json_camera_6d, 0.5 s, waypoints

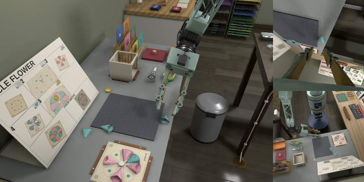R 121 63 879, -34 90 -26, 94 30 -16, 50. Camera 666, 1 -78 -62
{"arm": {"position": [0.121, 0.063, 0.879], "rotation": [0.061, 0.301, 0.952, 0.940, 0.303, -0.156], "gripper": 0.050}}

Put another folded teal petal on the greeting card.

{"arm": {"position": [0.120, 0.095, 0.899], "rotation": [0.052, 0.320, 0.946, 0.943, 0.296, -0.152], "gripper": 0.050}}
